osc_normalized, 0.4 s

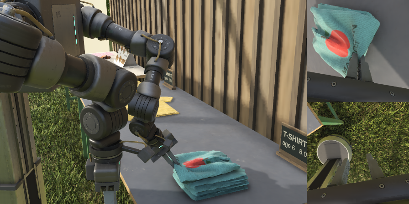R 330 -406 242, 0 0 -100, 15 -99 -1, 40. L 456 59 107, 49 23 -84, -76 -36 -55, 4. Base. Camera 489 -1030 673, -9 95 -29, 100 8 -3

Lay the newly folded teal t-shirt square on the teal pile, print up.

[0.000, 0.000, 0.000, 0.000, 0.000, 0.000, 0.28, -0.016, -0.009, -0.056, -0.023, 0.065, 0.002, 0.66, 0.000, 0.000, 0.000]
